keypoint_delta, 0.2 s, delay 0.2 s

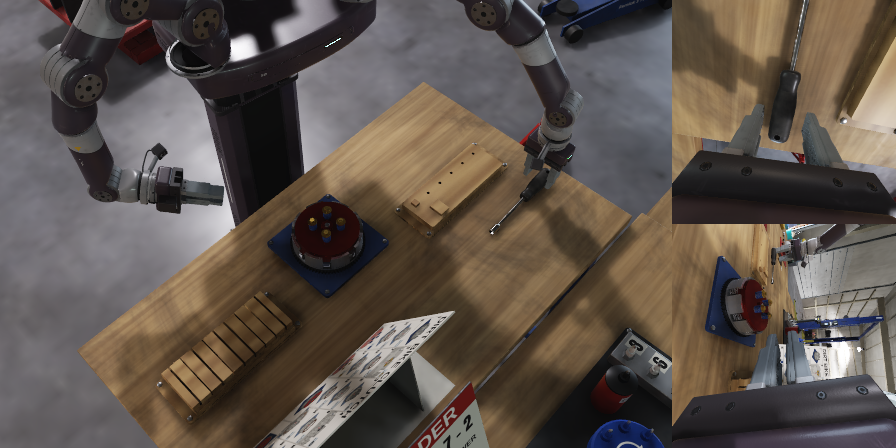R -269 1134 859, 98 20 -1, 20 -98 -1, 12. L 447 1272 1010, 0 100 1, -73 -1 68, 49. Base. Camera 2173, -2 82 57, 100 2 0

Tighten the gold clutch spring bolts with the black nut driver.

R500500500 L505530505499501498499500498 B500500500
